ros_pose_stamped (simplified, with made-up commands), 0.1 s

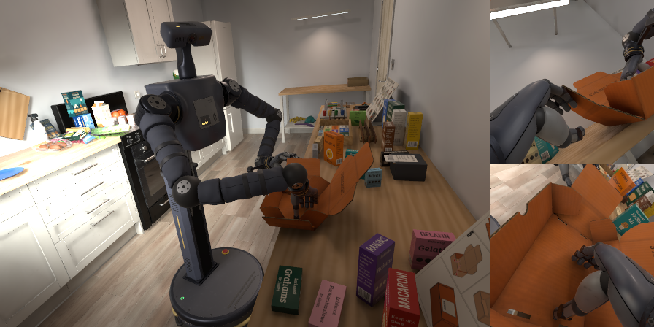R 542 -85 876, 1 2 -100, -14 99 2, 89, tips 15 -6 124, 21 99 125, 4 99 125, -13 99 122, -28 99 105. L 423 139 923, 88 -32 -36, -34 12 -93, 36, tips 15 -22 125, 21 -72 125, 4 -74 125, -13 -73 122, -27 -75 109. Base. Camera 842 -834 1401, -52 77 -38, 85 52 -10
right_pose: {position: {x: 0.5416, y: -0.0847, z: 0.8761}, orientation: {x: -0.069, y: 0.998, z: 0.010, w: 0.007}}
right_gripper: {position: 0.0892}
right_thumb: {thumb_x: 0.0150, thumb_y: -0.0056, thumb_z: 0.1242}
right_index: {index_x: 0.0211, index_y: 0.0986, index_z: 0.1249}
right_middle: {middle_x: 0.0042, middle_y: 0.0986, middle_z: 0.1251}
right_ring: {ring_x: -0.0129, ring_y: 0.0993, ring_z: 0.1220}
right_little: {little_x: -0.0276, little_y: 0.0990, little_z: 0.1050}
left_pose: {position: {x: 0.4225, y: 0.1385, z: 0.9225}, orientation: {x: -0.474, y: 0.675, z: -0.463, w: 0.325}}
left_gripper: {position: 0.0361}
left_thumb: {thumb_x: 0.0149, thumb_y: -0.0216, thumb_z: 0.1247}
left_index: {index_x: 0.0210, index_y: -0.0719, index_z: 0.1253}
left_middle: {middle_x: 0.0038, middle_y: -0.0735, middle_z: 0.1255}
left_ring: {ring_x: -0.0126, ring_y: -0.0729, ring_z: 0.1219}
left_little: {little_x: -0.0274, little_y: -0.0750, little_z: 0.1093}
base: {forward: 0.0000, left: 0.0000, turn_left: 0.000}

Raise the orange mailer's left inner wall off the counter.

right_pose: {position: {x: 0.5404, y: -0.0867, z: 0.8640}, orientation: {x: -0.069, y: 0.998, z: 0.009, w: -0.001}}
right_gripper: {position: 0.0742}
right_thumb: {thumb_x: 0.0148, thumb_y: 0.0029, thumb_z: 0.1255}
right_index: {index_x: 0.0210, index_y: 0.0986, index_z: 0.1248}
right_middle: {middle_x: 0.0041, middle_y: 0.0964, middle_z: 0.1263}
right_ring: {ring_x: -0.0129, ring_y: 0.0995, ring_z: 0.1220}
right_little: {little_x: -0.0276, little_y: 0.0991, little_z: 0.1050}
left_pose: {position: {x: 0.4387, y: 0.1169, z: 0.9457}, orientation: {x: -0.468, y: 0.717, z: -0.434, w: 0.281}}
left_gripper: {position: 0.0418}
left_thumb: {thumb_x: 0.0149, thumb_y: -0.0186, thumb_z: 0.1247}
left_index: {index_x: 0.0210, index_y: -0.0779, index_z: 0.1253}
left_middle: {middle_x: 0.0038, middle_y: -0.0755, middle_z: 0.1255}
left_ring: {ring_x: -0.0126, ring_y: -0.0759, ring_z: 0.1219}
left_little: {little_x: -0.0274, little_y: -0.0781, little_z: 0.1093}
base: {forward: -0.0001, left: 0.0000, turn_left: -0.001}
